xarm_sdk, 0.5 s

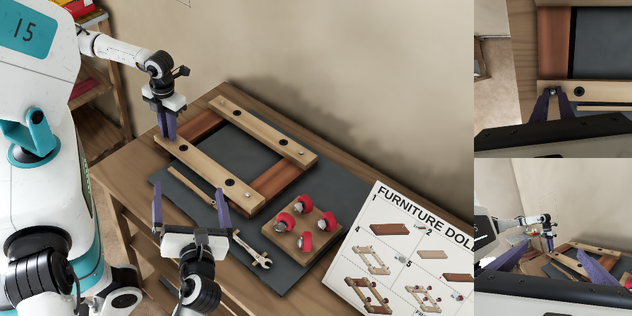R 353 -68 255, 15 99 -7, 94 -16 -29, 128. L 373 332 58, 0 0 -100, 60 -80 0, 21. Base. Camera 247 -741 1076, 21 65 -73, 95 -30 1
right.set_servo_cartesian([353.1, -67.8, 254.8, -103.3, -72.4, 4.1])
right.set_gripper_position(850)
left.set_servo_cartesian([372.7, 332.4, 57.6, 179.7, 0.1, 36.8])
left.set_gripper_position(138)
base.move(0.0, 0.0, 0.0)

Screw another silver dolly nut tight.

right.set_servo_cartesian([353.2, -67.8, 254.8, -103.3, -72.4, 4.1])
left.set_servo_cartesian([372.6, 332.4, 56.7, 179.9, 0.0, 87.3])
